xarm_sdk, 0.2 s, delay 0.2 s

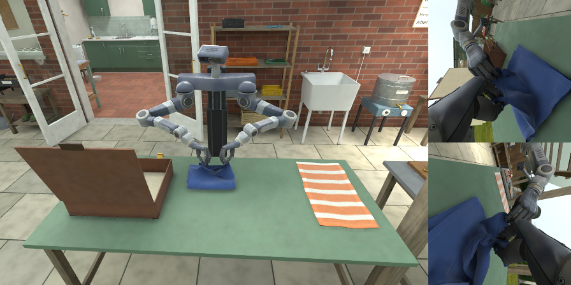R 463 -57 910, 58 17 -79, -7 98 16, 1, tips 17 45 122, 21 62 126, 4 60 125, -13 55 122, -28 56 109. L 470 75 923, 57 -14 -81, 10 99 -10, 0, tips 16 -48 121, 23 -60 126, 4 -57 124, -13 -53 122, -28 -55 109. Base. Camera 1591 71 1744, -85 -5 -52, -5 100 -2
right.set_servo_cartesian([462.6, -57.2, 909.9, 168.7, 36.0, 177.6])
right.set_gripper_position(10)
right.move_thumb(17.3, 44.7, 122.0)
right.move_index(21.4, 61.5, 126.3)
right.move_middle(4.4, 60.2, 125.2)
right.move_ring(-13.0, 55.0, 121.9)
right.move_little(-28.0, 55.8, 109.2)
left.set_servo_cartesian([470.1, 74.7, 922.9, -173.2, 35.7, 178.0])
left.set_gripper_position(0)
left.move_thumb(16.3, -47.8, 120.7)
left.move_index(22.6, -59.9, 125.7)
left.move_middle(4.1, -57.0, 124.3)
left.move_ring(-12.6, -52.5, 121.9)
left.move_little(-27.6, -55.2, 109.3)
base.move(0.0, 0.0, 0.0)

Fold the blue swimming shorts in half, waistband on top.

right.set_servo_cartesian([449.1, -57.1, 894.7, 170.2, 44.9, 177.6])
right.set_gripper_position(0)
right.move_thumb(18.4, 67.0, 110.7)
right.move_index(20.0, 41.5, 118.3)
right.move_middle(4.7, 52.2, 121.8)
right.move_ring(-12.9, 54.7, 121.7)
right.move_little(-27.9, 56.3, 109.3)
left.set_servo_cartesian([450.4, 75.0, 904.6, -175.0, 44.6, 177.8])
left.move_thumb(18.5, -66.1, 111.3)
left.move_index(20.3, -41.6, 118.4)
left.move_middle(4.5, -50.6, 121.3)
left.move_ring(-12.6, -52.9, 121.9)
left.move_little(-27.5, -55.6, 109.3)
base.move(0.1, 0.0, 0.0)
